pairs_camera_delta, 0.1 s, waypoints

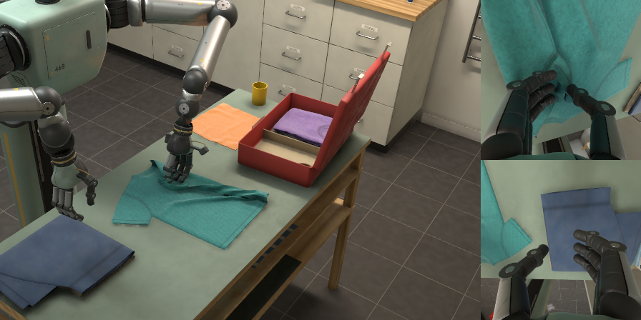R -414 122 1568, 13 82 56, -56 52 -64, 40, tips 0 -29 145, 23 28 146, 0 28 147, -23 28 146. L -212 54 1906, -22 93 30, -44 18 -88, 18, tips 0 18 145, 23 -16 147, 0 -17 146, -23 -15 147. Base. Camera 1190, 5 -82 -58

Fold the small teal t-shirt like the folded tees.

R: position x=-1 y=-1 z=+0 grip=+1 thumb thumb_x=+0 thumb_y=+0 thumb_z=+0 index index_x=+0 index_y=+0 index_z=+0 middle middle_x=+0 middle_y=+0 middle_z=+0 ring ring_x=+0 ring_y=+0 ring_z=+0 | L: position x=-1 y=+1 z=-1 rotation rx=-0.6 ry=-0.5 rz=+0.5 grip=-7 thumb thumb_x=+0 thumb_y=-4 thumb_z=+1 index index_x=+0 index_y=+6 index_z=+0 middle middle_x=+0 middle_y=+4 middle_z=+1 ring ring_x=+0 ring_y=+5 ring_z=+0 | base forward=+0 left=+0 turn_left=+0.0
